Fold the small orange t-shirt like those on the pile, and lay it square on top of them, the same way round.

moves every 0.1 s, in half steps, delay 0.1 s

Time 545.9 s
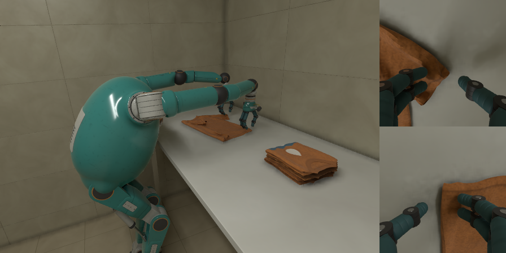C520 R585614555501600500415501448042t500470645i512529646m488529646e532554500 L562612622507600504585492552044t500531645i512470646m488470647e484547610

R504514499500502500500 L499518503499500503500
R502512499 L500514500499500503500
hold
hold
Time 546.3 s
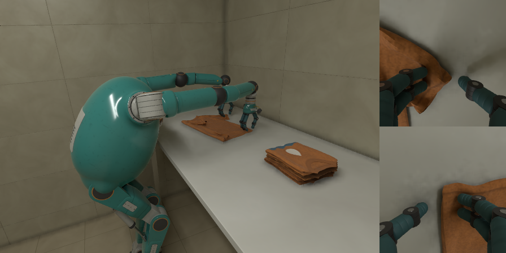C520 R585617554501600500414501448042t500470645i512529646m488529646e531556502 L562616623505600503585494552044t500531645i512470646m488470647e486550607

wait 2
R500502500
L503502501
R500504500 L503506501
R500506500 L500508500
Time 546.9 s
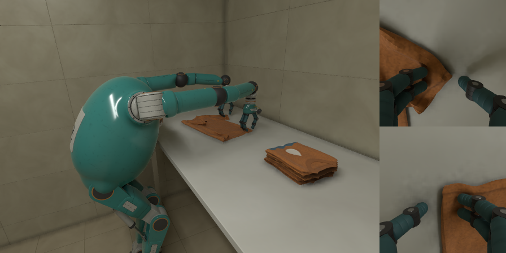C520 R585617554501600500414501448042t500470645i512529646m488529646e531556502 L562616623505600503585494552044t500531645i512470646m488470647e486551607

L500506500
L500506500
L500506500
Ri500501501 L500506500m500499500
Li500499501
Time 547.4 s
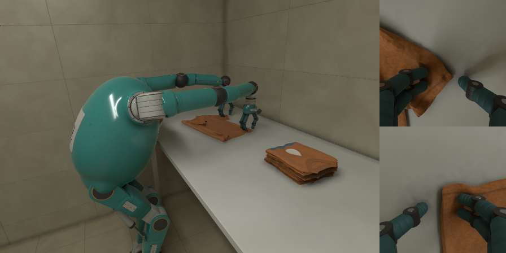C520 R585617554501600500414501448042t500470645i512528646m488528646e531556502 L562617623505600503585494552044t500531645i512470646m488470646e486551606

Rm500501501
R501506502
L501508502
Ri500502501m500502501
L500506500
Li500498501m500498501
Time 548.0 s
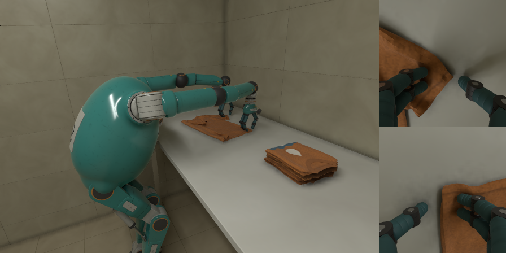C520 R585617554501600500414501448041t500470645i512528646m488528647e531556502 L562617623505600503585494552044t500531645i512470646m488470646e486552606

hold
Rm500503500
hold
Ri500503500 Li500497500
hold
Rt500503500i500498500m500498500 Lt500497500i500502500m500502500
R500504500t500505500i500496500m500496500 Lt500496500i500504500m500505500
R499504498m500496500 L497506499t500496500i500505500
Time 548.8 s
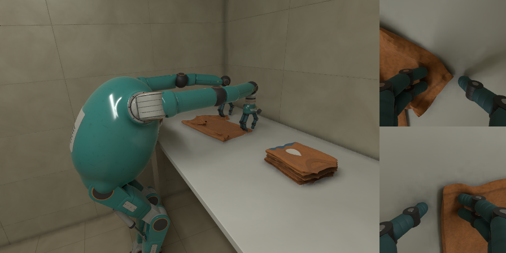C520 R585617554501600500414501448042t500470645i512529646m488529646e531556502 L562617623505600503585494552043t500531645i512470646m488470646e486551606

R499504498t500505500i500496500m500496500 L497506499t500496500i500505500m500505500
R500504500500500500500t500505500i500496500m500496500 L497506499500500500500t500496500i500504500m500504500
R500504500t500505500i500496500m500496500 L497506499t500496500i500504500m500504500
R497504499t500505500i500496500m500496500 L497506499t500496500i500504500m500504500
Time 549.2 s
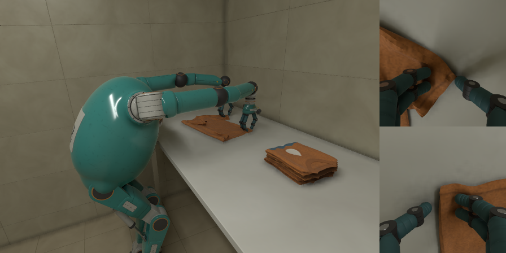C520 R584617554501600500415501448031t500476645i512524646m488525646e532556500 L561617622505600503585494552033t500525645i512476646m488476646e485551608

Rt500505500i500496500m500496500 L497506499499500503500t500496500i500504500m500504500
R499504498t500505500m500496500 L497506499t500496501i500504501m500504501
Rt500505500i500497500 L497506499t500496501i500504501m500504501
R499504498t500504500i500497501m500496501 Lt500496500i500504500
